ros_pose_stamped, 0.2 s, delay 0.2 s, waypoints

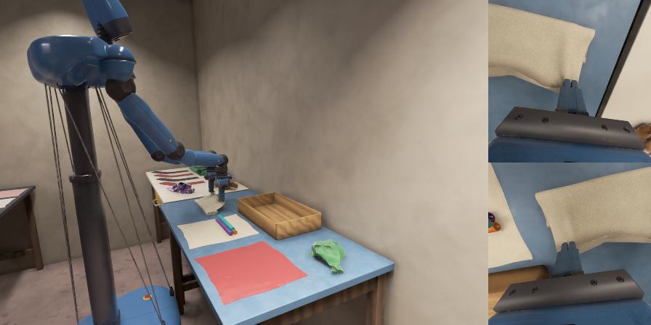R 542 25 68, -6 0 -100, -5 100 0, 2. L 534 227 70, -7 0 -100, -5 100 0, 2. Base. Camera 120 -1452 541, 36 92 -17, 93 -37 -4
right_pose: {position: {x: 0.5422, y: 0.0250, z: 0.0682}, orientation: {x: 0.023, y: -0.999, z: 0.000, w: 0.031}}
right_gripper: {position: 0.0017}
left_pose: {position: {x: 0.5341, y: 0.2265, z: 0.0695}, orientation: {x: 0.023, y: -0.999, z: 0.000, w: 0.033}}
left_gripper: {position: 0.0018}
base: {forward: 0.0000, left: 0.0000, turn_left: 0.000}

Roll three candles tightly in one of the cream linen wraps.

right_pose: {position: {x: 0.5432, y: 0.0251, z: 0.0638}, orientation: {x: 0.023, y: -0.999, z: 0.000, w: 0.033}}
right_gripper: {position: 0.0028}
left_pose: {position: {x: 0.5351, y: 0.2271, z: 0.0651}, orientation: {x: 0.023, y: -0.999, z: -0.001, w: 0.027}}
left_gripper: {position: 0.0019}
base: {forward: -0.0007, left: 0.0003, turn_left: 0.000}
